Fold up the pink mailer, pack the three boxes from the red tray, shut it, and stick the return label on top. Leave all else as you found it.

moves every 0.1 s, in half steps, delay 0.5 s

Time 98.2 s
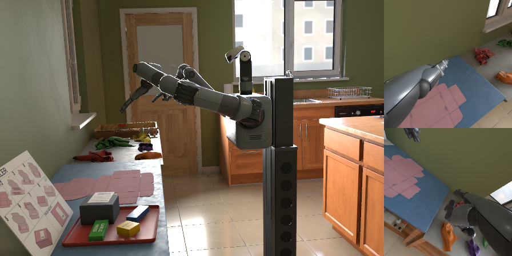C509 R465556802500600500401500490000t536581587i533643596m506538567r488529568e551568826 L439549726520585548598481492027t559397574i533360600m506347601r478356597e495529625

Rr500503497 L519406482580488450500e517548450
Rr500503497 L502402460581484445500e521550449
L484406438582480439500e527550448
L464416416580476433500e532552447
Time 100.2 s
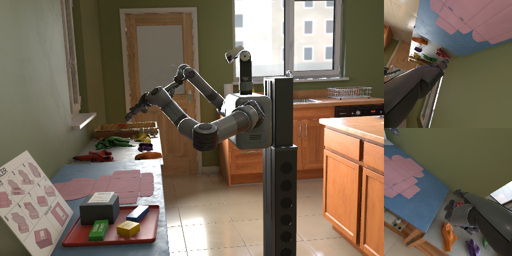C509 R465556802500600500401500490000t536581587i533643596m506541565r487537559e551568826 L417546682401490510498442418027t559397574i533360600m506347601r478356597e512568593

L520536455549450455500e515502487
L522534458547450458500e513504491
L523530463545450462500e513504491
L524526467542450466500e512502492
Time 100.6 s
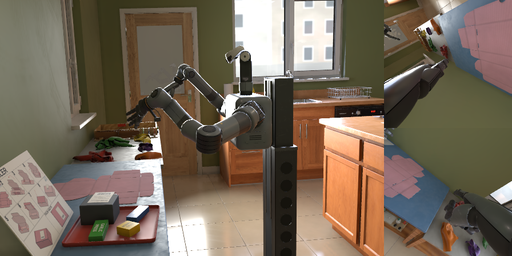C509 R465555802500600500401500490000t536581587i533643596m506541565r487537559e551568826 L421560669409536482510478403027t559397574i533360600m506347601r478356597e515569590

L523524470539452469500e510502493
L521522474539454471500e512500492
L519518475535454474500e510500493
L519514475532456476500e508498494
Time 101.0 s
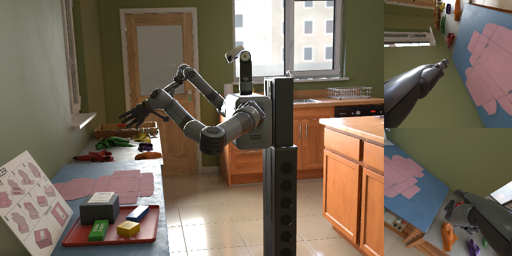C509 R465555802500600500401500490000t536581587i533643596m506541565r487537559e551568826 L426569660434570472543504410027t559397574i533360600m506347601r478356597e519570588

L517512479528458481500e508500494
L516510482525462483500e508500494
L515510483523464484500e508500494
L511508485523468487500e508498494
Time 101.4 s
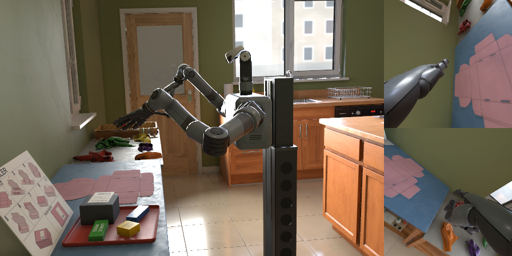C509 R465555802500600500401500490000t536581587i533643596m506541565r487537559e551568826 L432574654462589477573514433027t559397574i533360600m506347601r478356597e521571586

L510508486519470489500e508498494
L508506487515474490500e505498497
L508504490512478492500e503500498
L506502491510482493500e503500498
